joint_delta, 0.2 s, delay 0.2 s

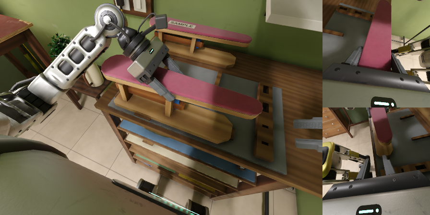R joints 7 46 11 125 -74 94 -46, 325 -191 966, 4 82 -57, 100 -4 0, 36. L joints 33 40 -25 117 -87 85 -40, 379 90 944, -3 -76 -64, -100 4 0, 75. Torso joints 367. Base. Head 21 55. Camera 108 26 1230, 54 21 -82, 36 -93 0

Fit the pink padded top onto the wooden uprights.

R499500500500500500500500 L494502500505500497498490 B500500500 E499499
